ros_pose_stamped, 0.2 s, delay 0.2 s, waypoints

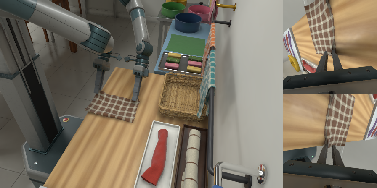R 343 -2 846, 0 -65 -76, 0 -76 65, 19. L 551 -2 847, 0 -66 -75, 0 75 -66, 18. Base. Camera 766 -798 1616, -17 73 -67, 97 25 3
right_pose: {position: {x: 0.3431, y: -0.0023, z: 0.8462}, orientation: {x: 0.937, y: 0.000, z: -0.001, w: 0.349}}
right_gripper: {position: 0.0187}
left_pose: {position: {x: 0.5511, y: -0.0023, z: 0.8473}, orientation: {x: 0.002, y: 0.936, z: -0.351, w: 0.001}}
left_gripper: {position: 0.0183}
base: {forward: 0.0000, left: 0.0000, turn_left: 0.000}

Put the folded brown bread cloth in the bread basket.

right_pose: {position: {x: 0.3432, y: 0.0046, z: 0.8598}, orientation: {x: 0.938, y: 0.000, z: 0.001, w: 0.346}}
right_gripper: {position: 0.0232}
left_pose: {position: {x: 0.5508, y: 0.0041, z: 0.8613}, orientation: {x: -0.002, y: 0.937, z: -0.349, w: 0.004}}
left_gripper: {position: 0.0228}
base: {forward: 0.0000, left: -0.0006, turn_left: 0.000}
